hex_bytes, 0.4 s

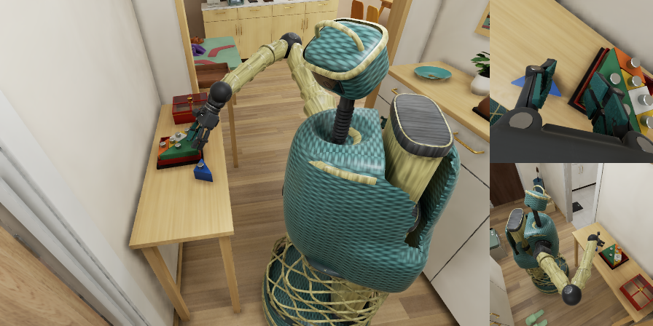R -243 628 890, -54 79 -29, -48 -1 88, 56. Base. Camera 775, -3 65 76, 100 5 0

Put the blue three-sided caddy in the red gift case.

79C5628CB79A806888802800800800
